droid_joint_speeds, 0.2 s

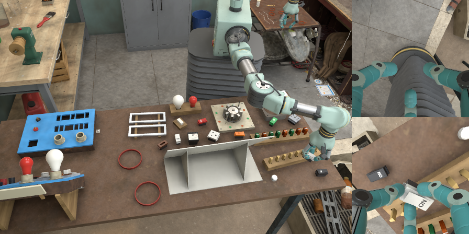R joints 108 83 -107 67 -125 111 -10, 374 -685 929, 0 0 -100, -74 67 0, 22, tips 0 -18 146, 17 10 147, -17 9 146. L joints 106 62 -92 123 -117 118 -4, 389 290 1002, 0 0 -100, 89 -45 0, 42, tips 0 29 147, 25 -14 146, -25 -14 147. Torso joints 321. Base. Camera -129 -1434 1903, -7 68 -73, 99 12 1

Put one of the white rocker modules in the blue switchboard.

[0.08, 0.09, 0.11, 0.99, -0.10, 0.26, -0.41, 0.95, 0.000, 0.000, 0.000, 0.000, 0.000, 0.000, 0.000, 0.000, 0.000, 0.00, 0.00, 0.00, 0.00, 0.00, 0.00, 0.00, 0.70, 0.000, 0.000, 0.000, 0.000, 0.000, 0.000, 0.000, 0.000, 0.000, 0.000, 0.000, 0.000, 0.00]
